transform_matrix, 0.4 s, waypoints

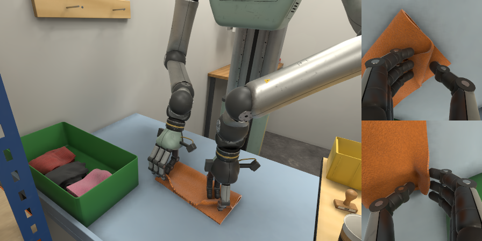R 460 -72 36, 34 -2 -94, 93 -11 34, 21, tips 0 -21 145, 23 19 146, 0 19 147, -23 19 146. L 457 126 31, 4 1 -100, 81 58 3, 26, tips 0 22 145, 23 -21 147, 0 -21 147, -23 -21 147. Base. Camera 922 271 506, -76 -47 -44, -55 83 5
right matrix: 0.107 0.935 0.339 0.460 0.994 -0.108 -0.017 -0.072 0.021 0.339 -0.941 0.036; gripper: 0.021; thumb: 0.000 -0.021 0.145; index: 0.023 0.019 0.146; middle: 0.000 0.019 0.147; ring: -0.023 0.019 0.146
left matrix: -0.584 0.811 0.039 0.457 0.812 0.584 0.005 0.126 -0.019 0.035 -0.999 0.031; gripper: 0.026; thumb: 0.000 0.022 0.145; index: 0.023 -0.021 0.147; middle: 0.000 -0.021 0.147; ring: -0.023 -0.021 0.147
base: 0.000 0.000 0.000

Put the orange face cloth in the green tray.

right matrix: 0.090 0.934 0.345 0.468 0.996 -0.095 -0.002 -0.075 0.030 0.344 -0.938 0.052; gripper: 0.022; middle: 0.000 0.019 0.146
left matrix: -0.570 0.821 0.038 0.478 0.821 0.570 0.004 0.141 -0.019 0.034 -0.999 0.046; gripper: 0.027; thumb: 0.000 0.023 0.145; middle: 0.000 -0.022 0.147
